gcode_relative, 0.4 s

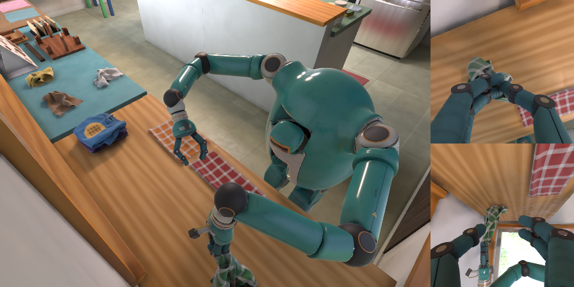R 456 -119 1018, 6 76 -64, -99 -2 -12, 49, tips 0 -34 145, 12 33 147, -12 33 146. L 550 199 1045, 16 -6 -99, -16 -99 4, 0, tips 0 4 141, 12 -5 144, -12 -5 144. Base. Camera 677 438 1761, -33 -58 -74, -87 49 0

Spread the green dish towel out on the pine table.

T1 G91 G1 X-2.3 Y-15.5 Z5.8 A2.5 B-0.3 C-0.9 S49.5
T2 G91 G1 X-12.3 Y-18.0 Z41.2 A-4.3 B-1.1 C14.4 S0.0
T2 M100 (middle) 0.0 1.5 -0.2
